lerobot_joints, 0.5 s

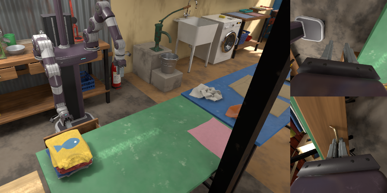R joints 3 85 39 61 -2 -71 -91, 540 -209 708, 90 -1 -43, -43 -1 -90, 9. L joints 4 43 -15 115 -1 37 -94, 467 220 1003, 1 1 -100, 100 -1 1, 36. Torso joints 759. Base. Camera 1655 -478 1709, -66 52 -55, 59 80 6
{"right_j1.pos": 3.4, "right_j2.pos": 85.1, "right_j3.pos": 39.4, "right_j4.pos": 61.3, "right_j5.pos": -2.4, "right_j6.pos": -70.8, "right_j7.pos": -91.1, "right_grip.pos": 9, "left_j1.pos": 4.4, "left_j2.pos": 42.9, "left_j3.pos": -15.1, "left_j4.pos": 115.0, "left_j5.pos": -0.5, "left_j6.pos": 36.6, "left_j7.pos": -94.4, "left_grip.pos": 38, "t1.pos": 758.8, "forward.pos": 0.0, "left.pos": 0.0, "turn_left.pos": 0.0}

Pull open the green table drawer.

{"right_j1.pos": 3.5, "right_j2.pos": 84.2, "right_j3.pos": 41.2, "right_j4.pos": 62.8, "right_j5.pos": -2.7, "right_j6.pos": -73.2, "right_j7.pos": -91.0, "right_grip.pos": 0, "left_j1.pos": 4.4, "left_j2.pos": 42.9, "left_j3.pos": -15.1, "left_j4.pos": 115.1, "left_j5.pos": -0.5, "left_j6.pos": 36.6, "left_j7.pos": -94.5, "left_grip.pos": 38, "t1.pos": 759.0, "forward.pos": 0.0, "left.pos": 0.0, "turn_left.pos": 0.0}
